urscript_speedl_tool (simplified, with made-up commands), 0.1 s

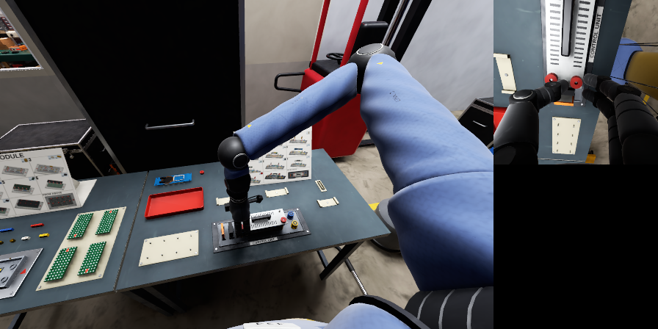R -27 667 360, 0 100 0, 24 0 -97, 25, tips 0 -24 176, 15 23 178, -15 23 178. Base. Head -12 43. Camera 778, 0 68 73, 100 0 0

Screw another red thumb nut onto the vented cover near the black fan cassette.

speedl(in_tool([-0.002, 0.002, 0.006, -0.02, 0.00, -1.81]), a=5)
rq_move(213)
set_thumb([0.000, 0.000, 0.000])
set_index([0.000, 0.000, 0.000])
set_middle([0.000, 0.000, 0.000])
set_base([0.000, 0.000, 0.00])
set_head([0.00, 0.00])
